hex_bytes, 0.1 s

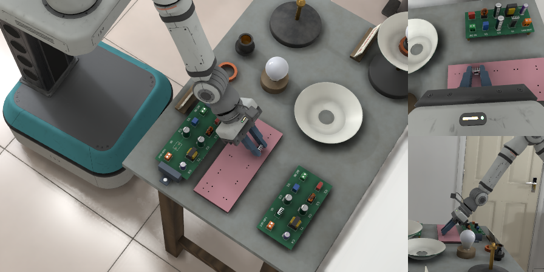R 161 1524 661, 54 75 -37, -57 0 -82, 18. Camera 2357, 2 91 41, 100 -2 0

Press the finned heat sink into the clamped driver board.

800800800800800800FFF
